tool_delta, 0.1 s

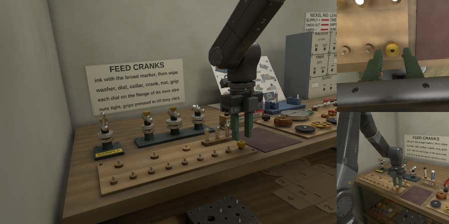R 195 216 573, 0 100 0, 93 0 37, 34. Camera 1129, -2 22 97, 100 8 0

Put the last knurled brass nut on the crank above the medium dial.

R501500515500500500500
